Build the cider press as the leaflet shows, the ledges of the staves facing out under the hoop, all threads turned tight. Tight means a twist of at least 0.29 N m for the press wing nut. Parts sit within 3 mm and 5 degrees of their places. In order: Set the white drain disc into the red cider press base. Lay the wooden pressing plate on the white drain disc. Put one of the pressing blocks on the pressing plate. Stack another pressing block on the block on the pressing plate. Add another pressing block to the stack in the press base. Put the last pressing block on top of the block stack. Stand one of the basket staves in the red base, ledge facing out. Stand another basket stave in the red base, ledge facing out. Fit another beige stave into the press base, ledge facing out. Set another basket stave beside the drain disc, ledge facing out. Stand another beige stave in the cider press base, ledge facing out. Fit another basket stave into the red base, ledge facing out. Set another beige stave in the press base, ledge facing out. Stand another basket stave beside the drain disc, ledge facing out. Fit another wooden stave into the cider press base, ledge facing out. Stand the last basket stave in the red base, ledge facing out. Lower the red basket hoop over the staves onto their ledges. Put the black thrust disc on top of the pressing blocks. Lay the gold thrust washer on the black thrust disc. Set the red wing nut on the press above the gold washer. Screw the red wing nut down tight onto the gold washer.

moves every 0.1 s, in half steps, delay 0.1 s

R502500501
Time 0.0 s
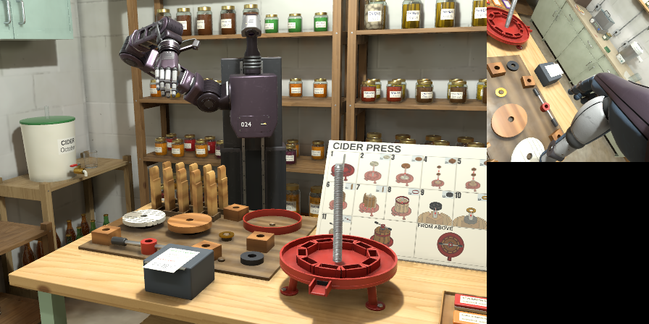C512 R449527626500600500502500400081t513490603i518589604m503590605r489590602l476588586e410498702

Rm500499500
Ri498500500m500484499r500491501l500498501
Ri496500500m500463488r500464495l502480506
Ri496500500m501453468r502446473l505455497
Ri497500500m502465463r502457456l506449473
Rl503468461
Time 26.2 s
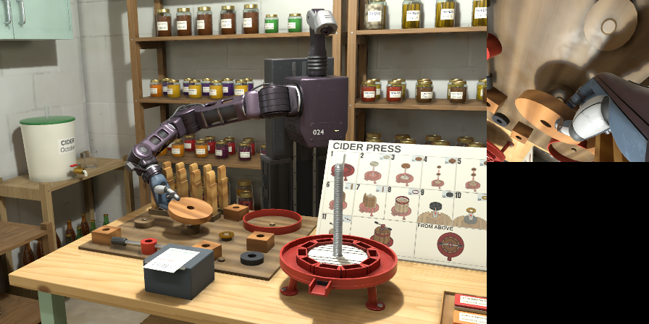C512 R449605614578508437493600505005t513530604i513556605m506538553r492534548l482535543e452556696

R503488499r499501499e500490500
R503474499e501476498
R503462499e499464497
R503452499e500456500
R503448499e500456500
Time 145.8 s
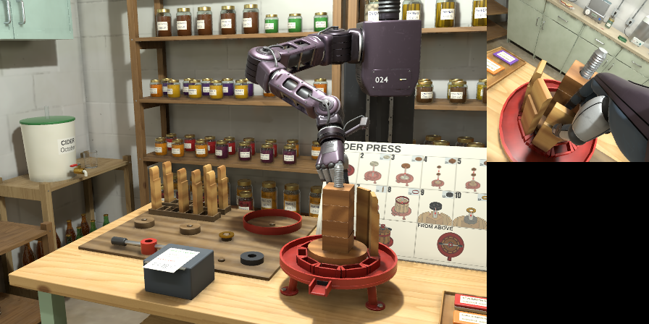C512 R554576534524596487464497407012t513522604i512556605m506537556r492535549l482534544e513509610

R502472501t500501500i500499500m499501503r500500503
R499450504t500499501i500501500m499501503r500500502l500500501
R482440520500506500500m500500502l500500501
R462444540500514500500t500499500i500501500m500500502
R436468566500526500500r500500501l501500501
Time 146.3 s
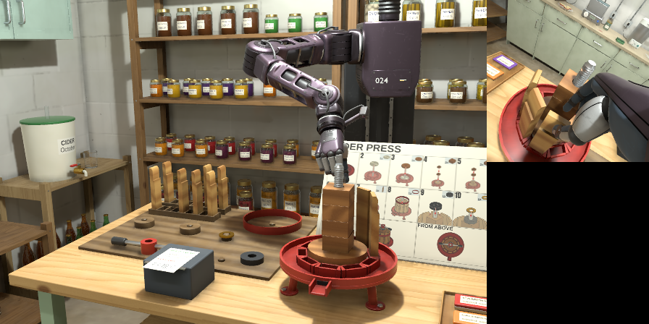C512 R553568535524596487462496407014t512521605i513558606m505537561r492534554l482533548e511504612

R416492584499534502500m500500501l501500501
R407506595499538502500e449496593
R403510597499538502500l500500501
R403510597499538502500
R403510597499538502500
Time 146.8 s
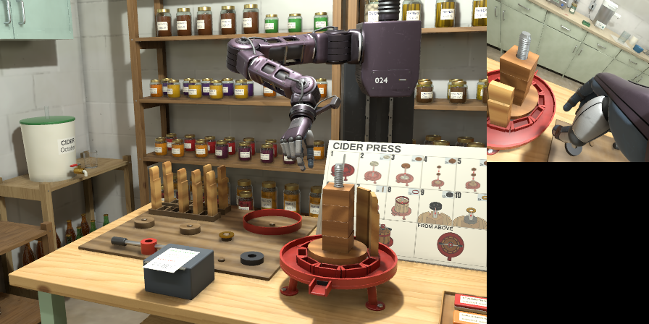C512 R533565555519596479439495421014t512521604i513558606m505537562r492534555l482533549e499502632

R403510597499540502500
R404510595499538502500
R404510595499538502500
R404512595502538501500
R404510595506538502500
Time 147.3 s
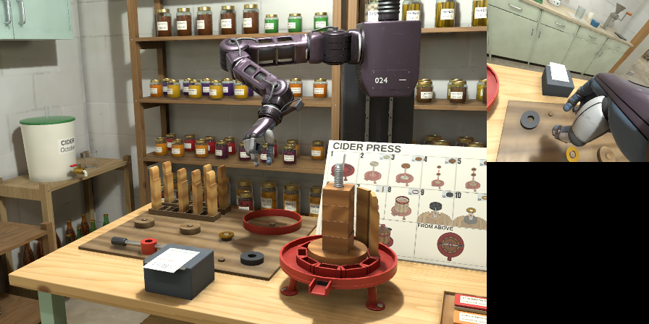C512 R508568578510596473417493445014t512521604i513558606m505537562r492534555l482533550e493502658

R404510592511536502500
R405510591517536504500
R406512589521536504500
R404510588523538505500
R403510590526538505500
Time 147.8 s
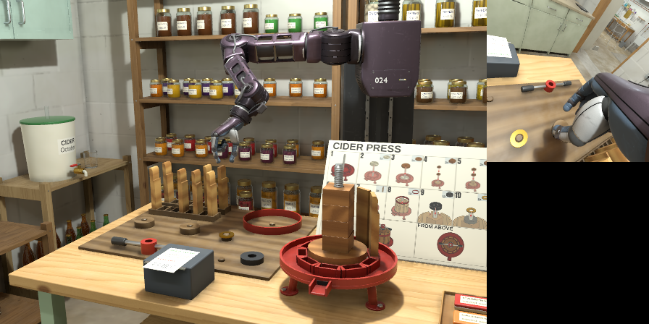C512 R483571602501598481404495474014t512521604i513558606m505537562r492534555l482533550e494498676

R404510588526538505500e503498521
R404512588526538505500e501500513
R404510588524536504500e501502503
R404510588524536504500e497500493
R403510590526536505500e495504482
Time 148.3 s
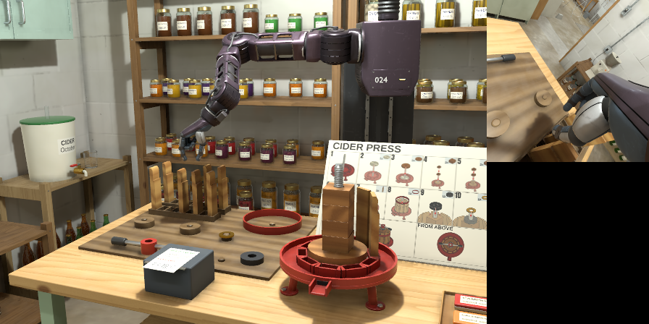C512 R458574625495600503400495505014t512521604i513558606m505537562r492534555l482533550e496497681

R402512589526536505500
R404512585528536501500
R406516582528534497500
R430526559524526496500
R454534537516516498500
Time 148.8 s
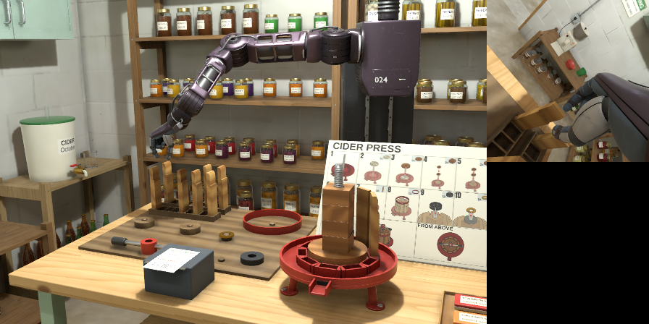C512 R434577648499597526406490533014t512521604i513558606m505537562r492534555l482533550e494499672

R480524516509508501500
hold
hold
hold
hold
